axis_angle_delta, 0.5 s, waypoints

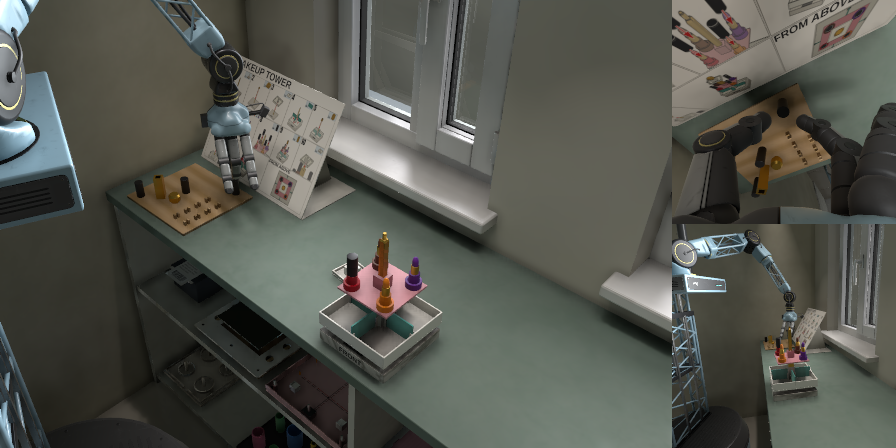R 547 429 88, -1 -4 -100, -14 -99 4, 33, tips 0 -29 176, 30 122 159, 0 27 178, -30 125 157. Base. Camera 165 -1034 1009, 33 73 -59, 91 -41 0

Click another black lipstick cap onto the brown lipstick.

position: -0.1 0.0 -2.6; rotation: 0.99 0.03 0.10 0.1; gripper: 3.3; thumb: 0.0 0.0 0.0; index: 0.0 0.3 -0.3; middle: 0.0 0.0 0.0; ring: 0.0 0.0 0.0
base: 0.0 0.0 0.0
